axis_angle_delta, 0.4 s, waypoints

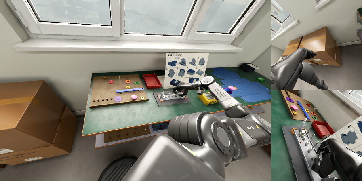R 179 -674 36, 8 7 -99, 99 10 9, 4, tips 18 33 106, 19 58 108, 7 45 63, -10 43 56, -22 41 51. L 450 241 249, 0 0 -100, -100 0 0, 96, tips 15 12 123, 21 -106 124, 4 -106 125, -13 -107 122, -28 -104 102. Base. Head -46 41. Camera 120 -62 559, 42 -54 -73, -71 -70 10

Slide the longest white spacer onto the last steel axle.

right position: 0.0 0.0 0.0; gripper: 0.9; thumb: 0.0 -0.3 0.1; index: -0.1 0.5 0.0; middle: 0.0 -0.1 0.7; ring: 0.0 -0.2 0.3; little: 0.0 -0.1 0.3
left position: 0.0 0.0 0.0; rotation: -0.62 0.78 -0.03 0.1
base: 0.0 0.0 0.0
